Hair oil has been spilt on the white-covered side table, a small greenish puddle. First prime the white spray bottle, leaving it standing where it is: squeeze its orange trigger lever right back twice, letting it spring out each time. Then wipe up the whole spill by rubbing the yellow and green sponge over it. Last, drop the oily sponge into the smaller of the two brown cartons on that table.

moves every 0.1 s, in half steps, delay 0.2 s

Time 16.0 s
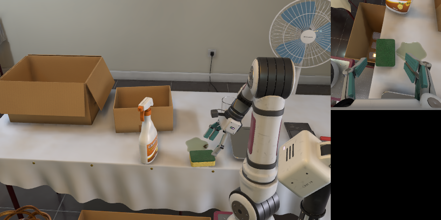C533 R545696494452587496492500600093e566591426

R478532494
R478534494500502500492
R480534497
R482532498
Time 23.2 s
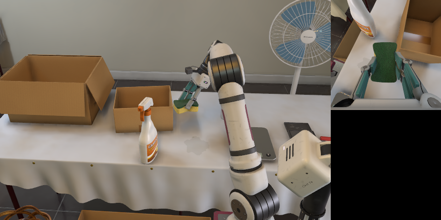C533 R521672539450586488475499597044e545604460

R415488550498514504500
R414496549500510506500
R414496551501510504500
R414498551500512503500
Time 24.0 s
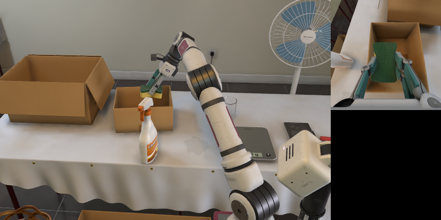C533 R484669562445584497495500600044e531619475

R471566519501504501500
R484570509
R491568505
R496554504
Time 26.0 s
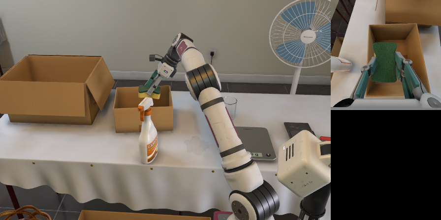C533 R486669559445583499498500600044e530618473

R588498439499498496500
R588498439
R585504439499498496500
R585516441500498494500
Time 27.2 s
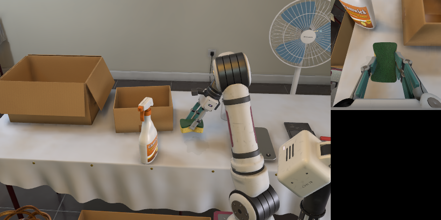C533 R529695527450587497494500600044e547599452

R506546497
R503538500
R501518513
R499504528
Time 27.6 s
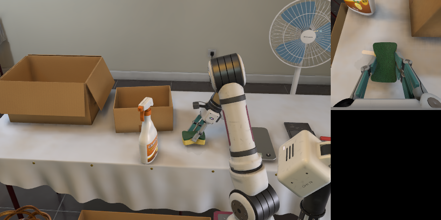C533 R531708526451587497494500600044e544603457

R497500549
R497500564501500499500
R496498556
R496498540
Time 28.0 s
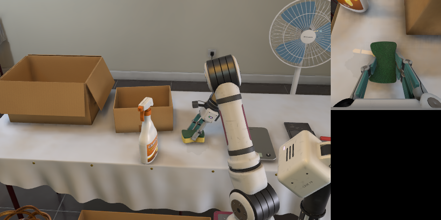C533 R531709533451587496493501600044e543606463

R500498511
R503498480
R505498456
R506498439
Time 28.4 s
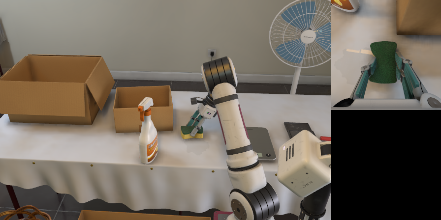C533 R530709538452587496493501600044e541610469

R506498439
R504492452
R501464475
R496430493
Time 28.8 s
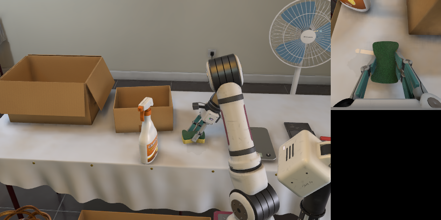C533 R531709528452587498494499600044e543604461

R488406508500500503500
R480392516500502506500
R471392519
R464396523498502504500
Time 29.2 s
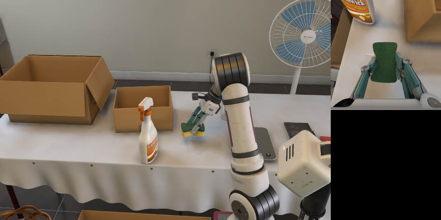C533 R529694527451587498494500600044e546600453

R452408534500502506500
R438422545500502506500
R425450552500502506500
R415472559500502506500
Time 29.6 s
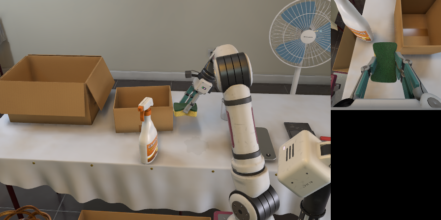C533 R520673534449586498496500600044e547599449

R411488563
R412494564500502503500
R412496564500502506500
R412498564
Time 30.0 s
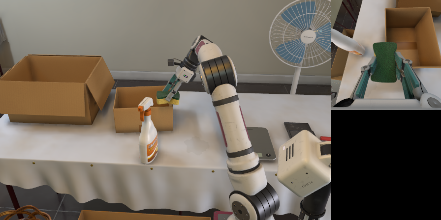C533 R502668547447585498497500600044e539605459

R414508560501502504500
R419522557501502504500
R435542548501502504500
R455564534501502504500
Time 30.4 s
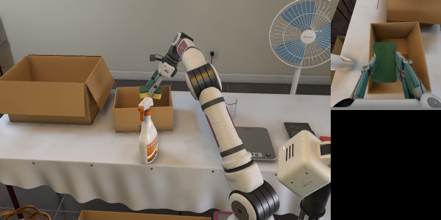C533 R483670561446584498498501600044e530618473

R473576520
R486578511
R493566504
R496546501
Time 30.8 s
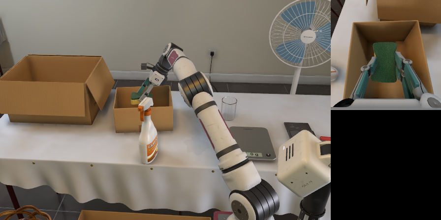C533 R474685568444583499498501600044e525629482

R500522500
R501506499
hold
R501494499
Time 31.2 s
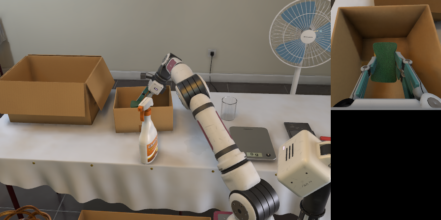C533 R473694569444583499498500600044e523632483

R501494499500500500528
hold
hold
hold
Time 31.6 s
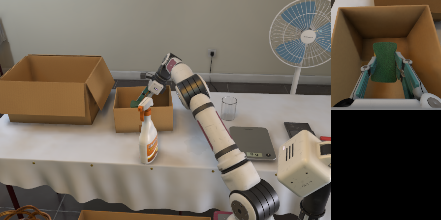C533 R473694569444583499498500600049e523632483

R503494500
R507480499
R514462498
R521440499
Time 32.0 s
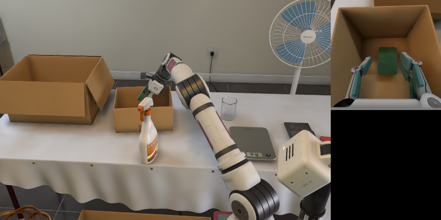C533 R473693569444583499498500600072e523632483

R527428499
R530416499
R530414499
R528422501
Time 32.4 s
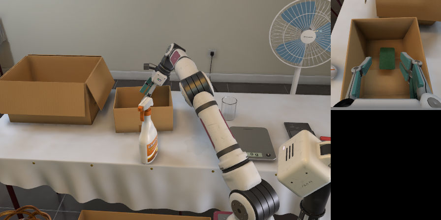C533 R477681569444583499499500600072e526629482

R524432499
R518448499
R511464497
R507482499
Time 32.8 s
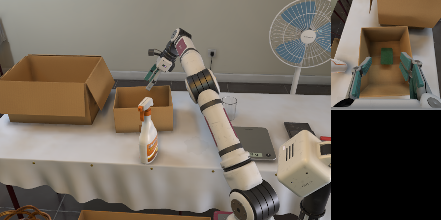C533 R483665569444583499499500600072e531627483

hold
hold
hold
hold
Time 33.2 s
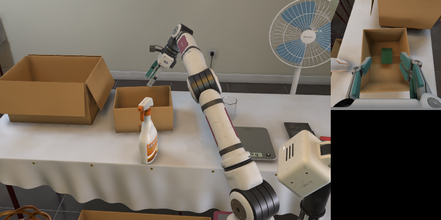C533 R484663569444583499499500600072e532627484

hold
hold
hold
hold
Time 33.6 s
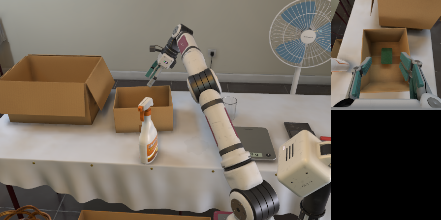C533 R484663569444583499499500600072e532627484

hold
hold
hold
hold
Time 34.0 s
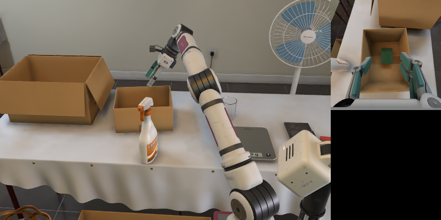C533 R484663569444583499499500600072e532627484

hold
hold
hold
hold
